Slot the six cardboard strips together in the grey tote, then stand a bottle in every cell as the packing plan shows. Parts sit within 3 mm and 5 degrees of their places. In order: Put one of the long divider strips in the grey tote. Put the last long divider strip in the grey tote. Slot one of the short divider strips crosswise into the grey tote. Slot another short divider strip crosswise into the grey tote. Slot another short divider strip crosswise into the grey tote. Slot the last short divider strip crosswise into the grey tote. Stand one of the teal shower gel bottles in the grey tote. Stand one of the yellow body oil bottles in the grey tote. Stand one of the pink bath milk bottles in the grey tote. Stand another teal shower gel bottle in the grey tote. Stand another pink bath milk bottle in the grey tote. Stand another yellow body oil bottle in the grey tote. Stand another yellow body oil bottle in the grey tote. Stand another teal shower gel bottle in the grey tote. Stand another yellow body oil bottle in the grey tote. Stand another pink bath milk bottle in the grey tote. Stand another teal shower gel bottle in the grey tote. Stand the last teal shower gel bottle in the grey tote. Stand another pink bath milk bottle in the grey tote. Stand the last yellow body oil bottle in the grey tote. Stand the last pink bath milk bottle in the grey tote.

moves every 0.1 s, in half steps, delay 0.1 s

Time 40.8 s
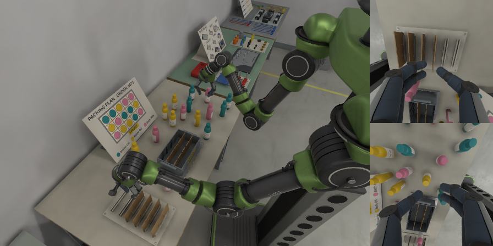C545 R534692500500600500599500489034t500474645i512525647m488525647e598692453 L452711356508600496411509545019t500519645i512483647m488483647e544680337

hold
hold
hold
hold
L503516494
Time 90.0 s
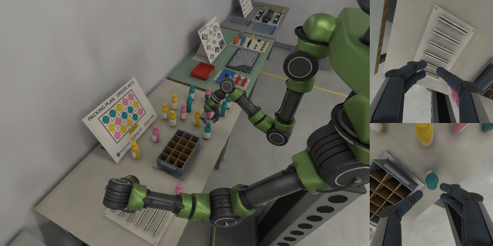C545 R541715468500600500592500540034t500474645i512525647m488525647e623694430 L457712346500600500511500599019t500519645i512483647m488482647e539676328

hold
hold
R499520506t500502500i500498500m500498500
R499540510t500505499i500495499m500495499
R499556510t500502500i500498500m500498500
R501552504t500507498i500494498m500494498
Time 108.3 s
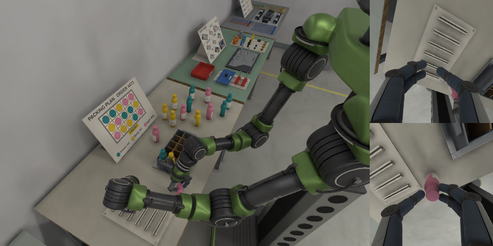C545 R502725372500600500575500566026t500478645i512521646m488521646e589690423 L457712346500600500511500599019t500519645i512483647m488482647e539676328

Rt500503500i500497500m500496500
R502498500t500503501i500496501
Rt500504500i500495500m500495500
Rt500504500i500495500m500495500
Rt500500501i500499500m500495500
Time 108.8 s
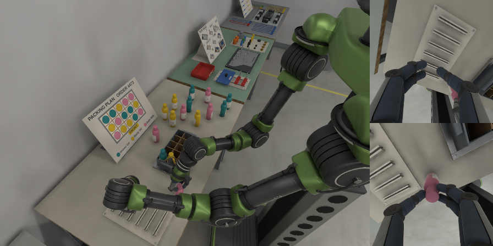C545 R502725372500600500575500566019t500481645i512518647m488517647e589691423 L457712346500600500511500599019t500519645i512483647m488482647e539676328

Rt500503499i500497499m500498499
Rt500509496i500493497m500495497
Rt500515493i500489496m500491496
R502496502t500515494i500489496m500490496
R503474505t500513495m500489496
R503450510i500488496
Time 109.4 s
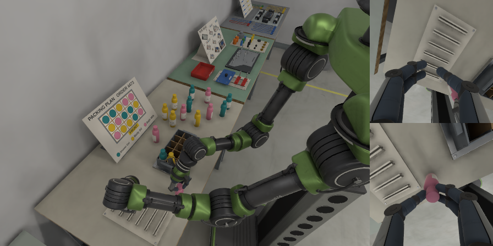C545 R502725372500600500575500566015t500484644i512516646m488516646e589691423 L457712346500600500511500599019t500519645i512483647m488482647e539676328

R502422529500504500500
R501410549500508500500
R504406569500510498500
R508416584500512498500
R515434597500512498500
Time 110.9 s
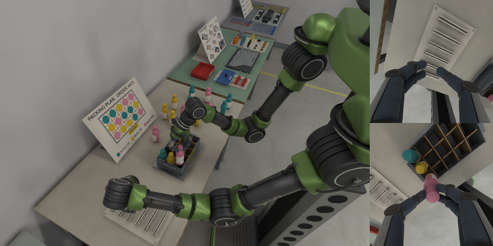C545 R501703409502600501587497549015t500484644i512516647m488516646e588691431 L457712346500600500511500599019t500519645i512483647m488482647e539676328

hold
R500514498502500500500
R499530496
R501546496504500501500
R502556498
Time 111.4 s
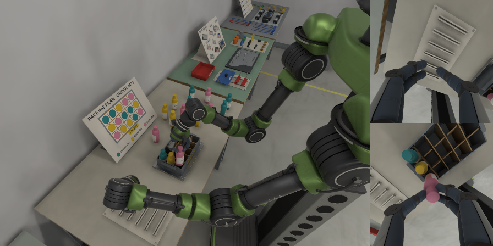C545 R501706409502600502587497549015t500484644i512516647m488516646e589691431 L457712346500600500511500599019t500519645i512483647m488482647e539676328

R504572501
R504584503
R502576502
R502556502
R500530500
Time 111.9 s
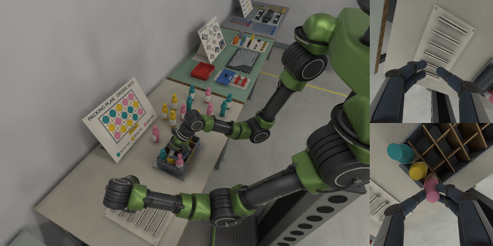C545 R501721408502600503587496549015t500484644i512516647m488516646e595693432 L457712346500600500511500599019t500519645i512483647m488482647e539676328

R502512500
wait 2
Rt500506498i500494498m500494498
Rt500501500i500499500m500500501
Rt500499500i500501500m500502500
R504504501t500497500i500503500m500503500
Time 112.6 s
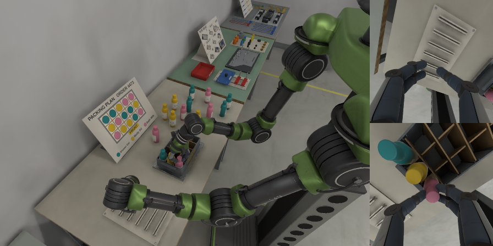C545 R500725408502600503587497549016t500483645i512517647m488516646e596693432 L457712346500600500511500599019t500519645i512483647m488482647e539676328

Rt500496500i500504500m500503500
Rt500495500i500506500m500505500
Ri500504500
Rt500497501m500503500
Rm500502500
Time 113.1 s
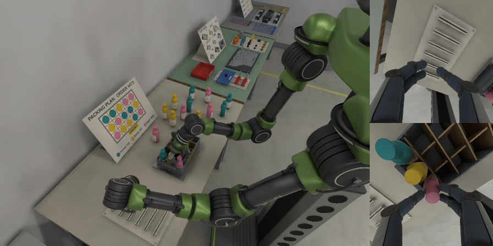C545 R501725408502600503587497549027t500478645i512523647m488522646e596693433 L457712346500600500511500599019t500519645i512483647m488482647e539676328

hold
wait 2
R502484500t500499500m500501500
R502456500
R501424506t500498500i500501500m500501500
R504398515m500501500
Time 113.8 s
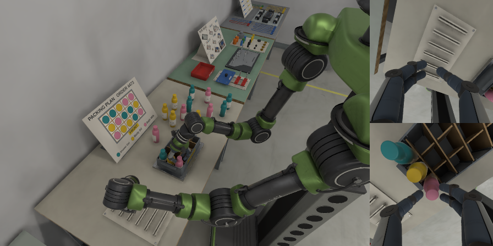C545 R501721408502600503587497549031t500475646i512524647m488524647e596693432 L457712346500600500511500599019t500519645i512483647m488482647e539676328

R506406541498502500500i500501500
R511440578
R515478611498502500500
R518500628500502500500
R518506632
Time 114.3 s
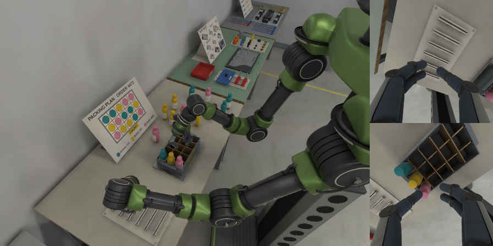C545 R502708422502600502588498548034t500474646i512525647m488525647e592692434 L457712346500600500511500599019t500519645i512483647m488482647e539676328

R520508630500502500500
R518508630500504500500
R518508630
R518508630500504500500
R518508630
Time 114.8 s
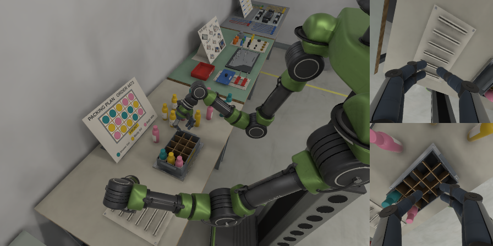C545 R506709451501600501589498546034t500474646i512525647m488525647e596693440 L457712346500600500511500599019t500519645i512483647m488482647e539676328

R516508630500502502500
R516508630500502502500
R516508630
R518508630502504500500
R518508630502504500500
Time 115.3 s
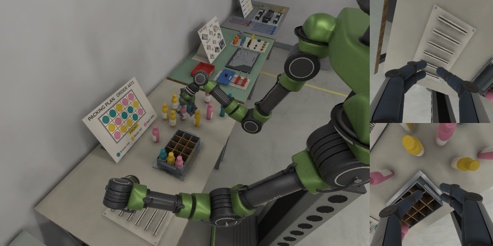C545 R509711479500600500589500545034t500474646i512525647m488525647e594692447 L457712346500600500511500599019t500519645i512483647m488482647e539676328

R518508630500504500500
R518508630
R518506628500502500500
R516508628
R516510628500504502500
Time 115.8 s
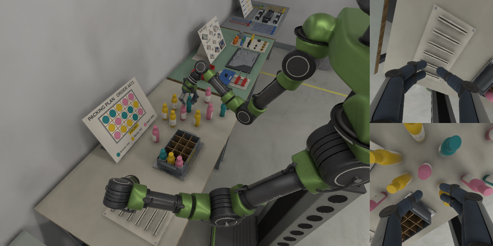C545 R512714507500600500590500543034t500474646i512525647m488525647e589689459 L457712346500600500511500599019t500519645i512483647m488482647e539676328

R516510617
R514508599
R511506568502502500500
R507502535
hold
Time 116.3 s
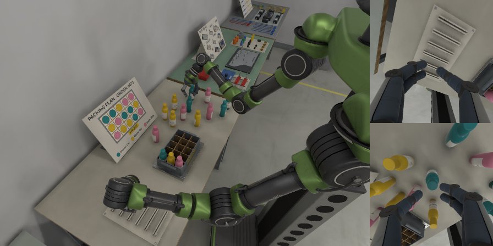C545 R515716529500600499591501541034t500474646i512525647m488525647e585683472 L457712346500600500511500599019t500519645i512483647m488482647e539676328

hold
hold
hold
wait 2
R501498496
hold
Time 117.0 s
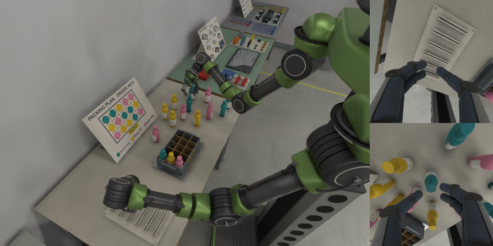C545 R515716530500600500591500541034t500474646i512525647m488525647e585683472 L457712346500600500511500599019t500519645i512483647m488482647e539676328

hold
hold
hold
R502518498t500503499i500498499m500498499
R500536498t500506498i500495499m500496499
R501552496t500502500i500498500m500499500
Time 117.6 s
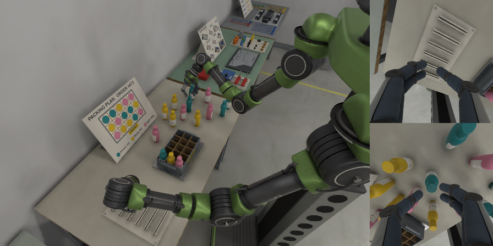C545 R515717530500600500591500541031t500475645i512524646m488524646e585683472 L457712346500600500511500599019t500519645i512483647m488482647e539676328

R499548496t500506499i500495499m500495499
R500534498t500501500i500499500m500499500
Rt500499501i500501501m500500501
Rt500497501i500502501
R502498498t500502501i500497501m500497501
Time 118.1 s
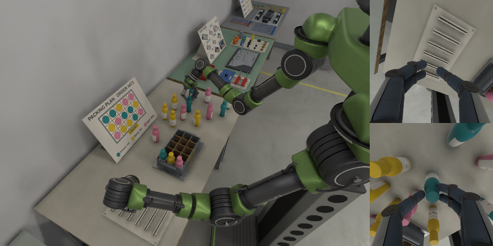C545 R515725529500600500591500541026t500478645i512521647m488522646e586684471 L457712346500600500511500599019t500519645i512483647m488482647e539676328

Rt500504500i500495500m500495500
Rt500505500i500494500m500494500
Rt500505500i500494500m500494500
Rt500499500i500499499m500495500
Rt500501500i500497499m500499500
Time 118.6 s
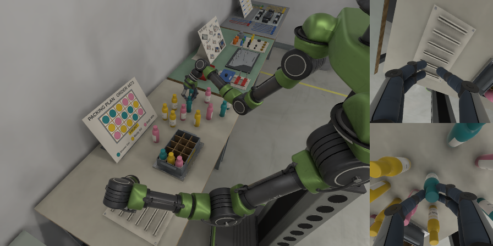C545 R515725529500600500591500540018t500482646i512517648m488516647e586684471 L457712346500600500511500599019t500519645i512483647m488482647e539676328

Rt500507497i500493497m500496498
Rt500514495i500490497m500493497
R502494498t500512495
R502468498t500511496m500493497
R502438498m500492497
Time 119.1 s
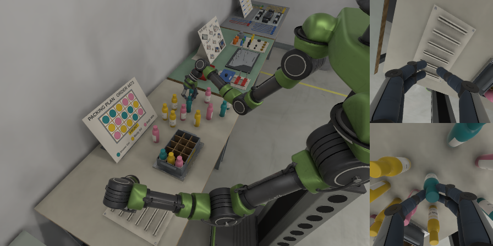C545 R515725529500600500591500541015t500483645i512517647m488515647e586684471 L457712346500600500511500599019t500519645i512483647m488482647e539676328

R500402498t500510497
R500380498t500510496i500489496
R501368496t500512496i500488496m500490497
R501368490t500513495i500487495m500489496
R495386461t500514495i500486495
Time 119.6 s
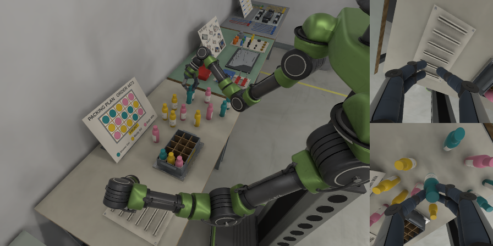C545 R515703529499600500591501541015t500483645i512517647m488515647e583681474 L457712346500600500511500599019t500519645i512483647m488482647e539676328

R490410430500498498500t500514494
R482446397
R481472380
R478492370
R478498368
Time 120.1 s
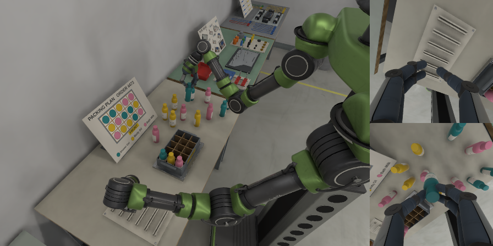C545 R511689512500600501591500541015t500484645i512517647m488515647e579681471 L457712346500600500511500599019t500519645i512483647m488482647e539676328

R478504368500500498500
R478508370
R478516372
R478522372
R478528372
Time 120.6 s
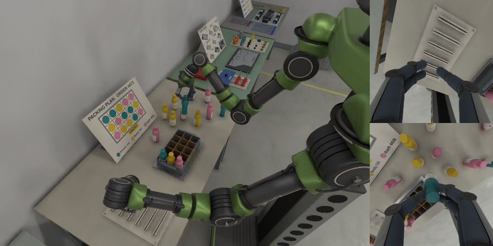C545 R506691484501600501591498541015t500484645i512517647m488515647e581686457 L457712346500600500511500599019t500519645i512483647m488482647e539676328

R477532374500500500500
R477536374
R477536376
R473534377500500500500
R462530380
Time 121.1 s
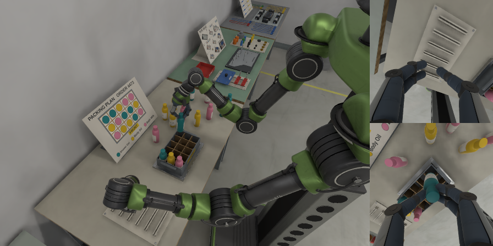C545 R500698456502600502591498541015t500484645i512517647m488515647e585690445 L457712346500600500511500599019t500519645i512483647m488482647e539676328

R448524386
R436518392
R438510410
R450506428
R470502457
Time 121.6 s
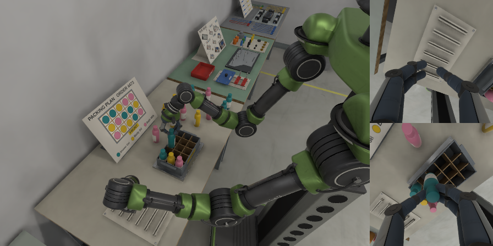C545 R488703433503600502591497541015t500484645i512517647m488515647e580689438 L457712346500600500511500599019t500519645i512483647m488482647e539676328

hold
hold
Rt500513495m500488495
hold
hold
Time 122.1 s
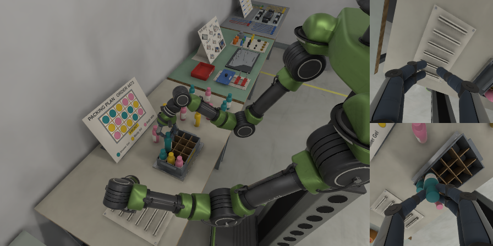C545 R485704429502600501591498541015t500484645i512517647m488514647e577687436 L457712346500600500511500599019t500519645i512483647m488482647e539676328

hold
hold
R504498503
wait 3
R500512500502500498500
R498528498
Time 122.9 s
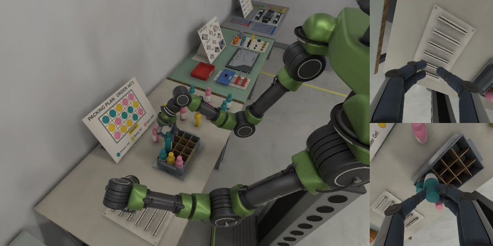C545 R485704429502600501591498541015t500484645i512517647m488514646e577687436 L457712346500600500511500599019t500519645i512483647m488482647e539676328

R498546498504500499500
R500556498
R502572500
R504584501
R504576501
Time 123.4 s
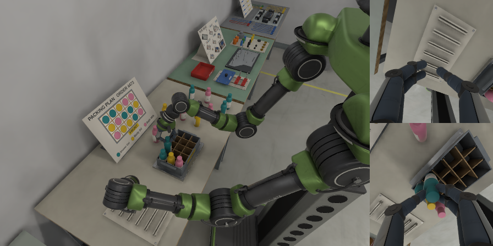C545 R485714429503600503591496541015t500484645i512517647m488514646e580689436 L457712346500600500511500599019t500519645i512483647m488482647e539676328

R502558500
R502530500
R502512500
hold
hold
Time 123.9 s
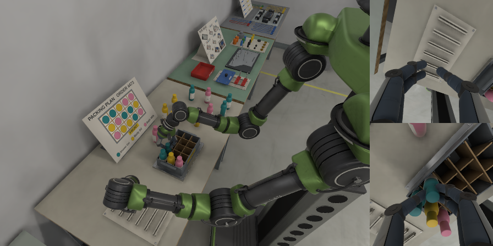C545 R485725429503600503591496541014t500484645i512517647m488514646e583690436 L457712346500600500511500599019t500519645i512483647m488482647e539676328

hold
R502504500t500506498i500493498m500494498
Rt500499500i500499500m500499500
Rt500499500i500501500m500501500
Rt500498500i500503500m500503500
Rt500497500i500504500m500504500
Rt500494500i500506500m500508500
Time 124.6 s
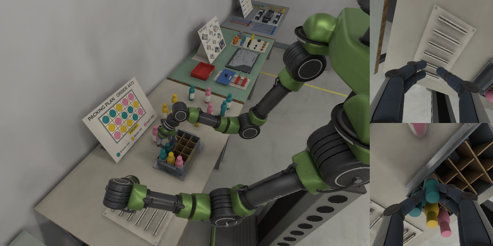C545 R485725429503600503591496541019t500481645i512519647m488516646e584690436 L457712346500600500511500599019t500519645i512483647m488482647e539676328

Ri500505499m500508500
Ri500503499m500504500
Ri500501500
hold
Ri500499500
Ri500499500
R502486500
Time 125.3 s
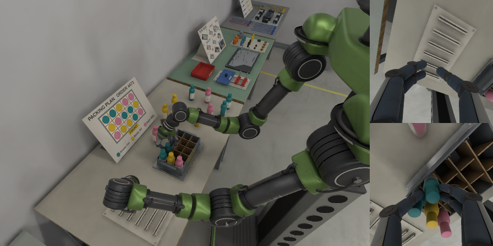C545 R485725429503600503591496541031t500475645i512524647m488524647e584690436 L457712346500600500511500599019t500519645i512483647m488482647e539676328

R502462500
R502430502t500499501i500501500m500501500
R499404506
R486412524
R470450554498502502500
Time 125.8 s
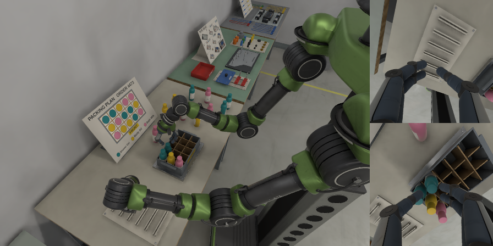C545 R485714430502600503591496541033t500474646i512524647m488524647e581689436 L457712346500600500511500599019t500519645i512483647m488482647e539676328

R452492580
R444518597496500501500
R441526601496500501500
R441524601
R447520591497500504500
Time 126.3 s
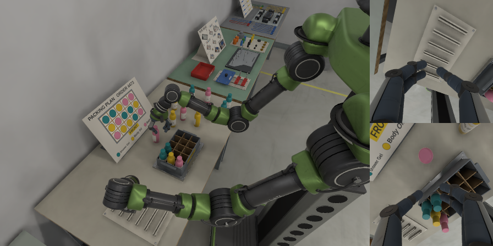C545 R474713447502600501591498541033t500474646i512524647m488525647e571685441 L457712346500600500511500599019t500519645i512483647m488482647e539676328

R457512577
R470508552
R486502528
hold
hold
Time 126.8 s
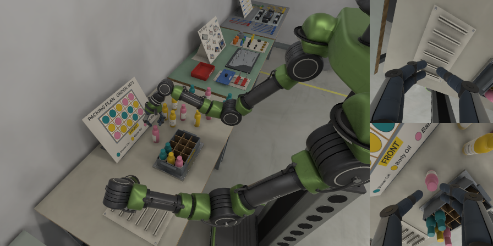C545 R466716460501600500591499541033t500474646i512525647m488525647e564680448 L457712346500600500511500599019t500519645i512483647m488482647e539676328

hold
hold
hold
R502518500t500501500i500499500m500499500
R502538500m500499500
R502554500t500505498i500496499m500497499
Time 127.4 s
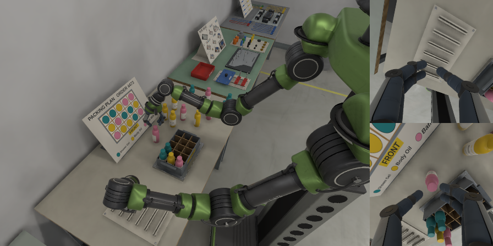C545 R466716460500600500591500541033t500475646i512524647m488524647e564680448 L457712346500600500511500599019t500519645i512483647m488482647e539676328

R502552500498502502500t500502500i500498500m500498500
R502536500t500505498i500497499m500497499
R502516500500500502500t500508498i500494499m500494499
Rt500499500i500501500m500500501
R502498500t500500502i500498501m500498501
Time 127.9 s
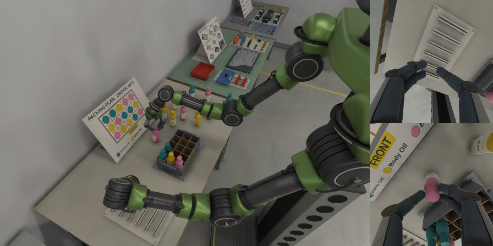C545 R466725460500600499592500540022t500481644i512520646m488520646e566681448 L457712346500600500511500599019t500519645i512483647m488482647e539676328

Rt500497502i500501501m500497501
Rt500498501i500501500m500495500
Rm500495500
Rm500495500
Rm500495500
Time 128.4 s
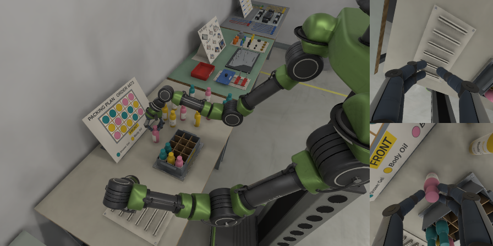C545 R466725460500600500591500541023t500478646i512521646m488516647e566681448 L457712346500600500511500599019t500519645i512483647m488482647e539676328

Rm500494500
Rm500494499
Rt500504499i500499500m500498499
Rt500508497i500496499m500497498
R502494500t500509497i500495499m500496498
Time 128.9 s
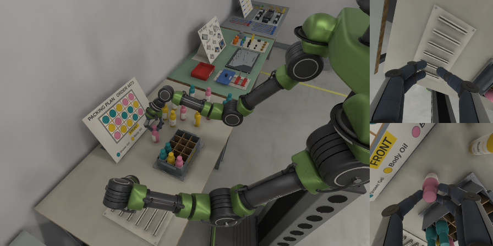C545 R466725460500600500591500541021t500478646i512521646m488511647e566681448 L457712346500600500511500599019t500519645i512483647m488482647e539676328

R502470500m500494498
R502438500t500505499i500497499m500492497
R502404500t500506498i500496499m500490496
R502382500t500508498i500495499m500489496
R504370499t500509497i500494498m500489495
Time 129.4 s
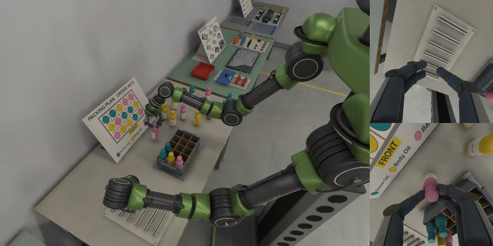C545 R465717461500600500591500541016t500482645i512517646m488512647e565680448 L457712346500600500511500599019t500519645i512483647m488482647e539676328

R507368493t500511496i500494498m500488495
R526384473t500512495i500493497m500487494
R549408450500500498500
R575444428t500513495i500492497m500486494
R587472415501502496500t500512496
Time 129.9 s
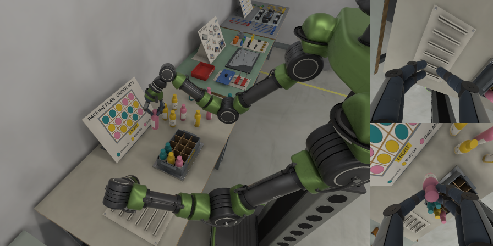C545 R469692457499600500591501541014t500482644i512517645m488511646e560677448 L457712346500600500511500599019t500519645i512483647m488482647e539676328

R594492406
R594500404501500496500
R594502404
R590506408501500496500
R568534421
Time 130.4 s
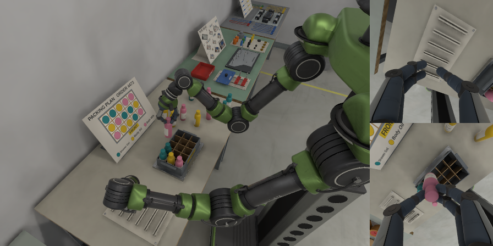C545 R488688438501600501591499540014t500482644i512517645m488511646e572685439 L457712346500600500511500599019t500519645i512483647m488482647e539676328

R541564435
R514582460
R499576478
R495550491
hold
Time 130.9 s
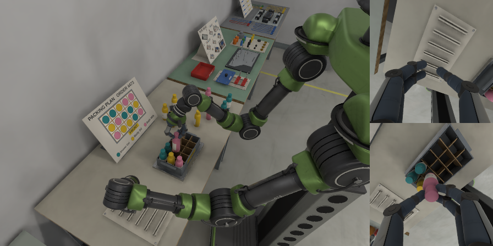C545 R496700425502600501592497540014t500482644i512517645m488511646e584690435 L457712346500600500511500599019t500519645i512483647m488482647e539676328

hold
hold
hold
R502512498502500500500
R504528499504500501500
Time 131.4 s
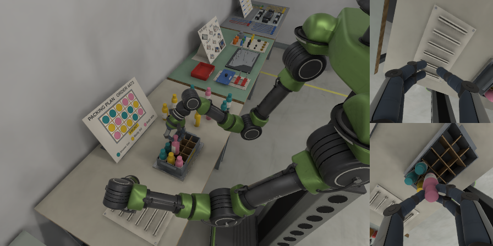C545 R496704424502600501592498540014t500482644i512517645m488511646e586690435 L457712346500600500511500599019t500519645i512483647m488482647e539676328

R505546497
R504556499504500503500
R504572501
R502584500
R502576500
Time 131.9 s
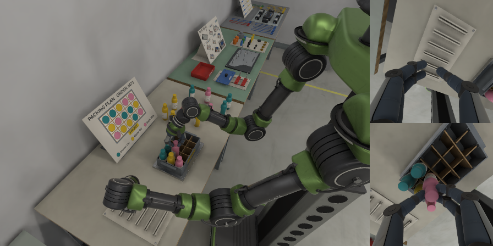C545 R496715424502600503592497540014t500482644i512517645m488511646e590692435 L457712346500600500511500599019t500519645i512483647m488482647e539676328

R502556500
R502530500
hold
hold
hold
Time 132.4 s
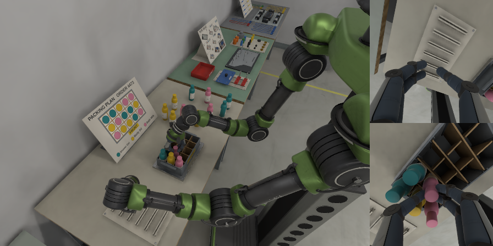C545 R496725424502600503592497540014t500482644i512517645m488511646e594693435 L457712346500600500511500599019t500519645i512483647m488482647e539676328

hold
R502502500t500506498i500496498m500493497
Rt500501500i500499500m500499500
Rt500498500i500502500m500502500
Rt500497500i500503500m500503500
Rt500496500i500504500m500504500
Rt500495500i500505500m500509500
Rt500497500i500503501m500512500
